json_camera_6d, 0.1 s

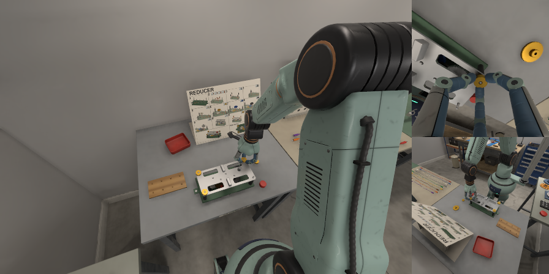R 180 105 743, 0 66 75, 91 -31 27, 19, tips 0 -18 146, 15 10 146, -15 7 146. Base. Camera 715, 0 -65 -76
{"arm": {"position": [0.180, 0.105, 0.743], "rotation": [-0.416, -0.684, 0.600, 0.910, -0.314, 0.272], "gripper": 0.019, "thumb": [0.000, -0.018, 0.146], "index": [0.015, 0.010, 0.146], "middle": [-0.015, 0.007, 0.146]}, "base": [0.000, 0.000, 0.000]}

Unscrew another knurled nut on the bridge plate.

{"arm": {"position": [0.180, 0.104, 0.742], "rotation": [-0.804, -0.449, 0.389, 0.594, -0.604, 0.532], "gripper": 0.004, "thumb": [0.000, -0.002, 0.138], "index": [-0.004, -0.003, 0.134], "middle": [0.007, -0.003, 0.133]}, "base": [0.000, 0.000, 0.000]}
